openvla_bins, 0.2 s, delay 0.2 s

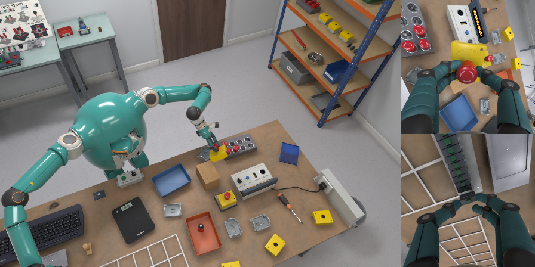R -656 677 1332, -2 56 83, -12 -82 56, 22, tips 0 -21 145, 12 22 147, -12 15 145. L 77 74 1548, 48 74 47, 1 53 -85, 23, tips 0 20 144, 12 -19 145, -12 -21 146. Base. Camera 1564, 1 -59 -81

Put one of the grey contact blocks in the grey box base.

144 89 124 112 111 129 15 128 128 128 128 128 128 128 128 128 128 128 128 128 128 128 16 128 128 129 128 128 128 128 128 128 128 128 128
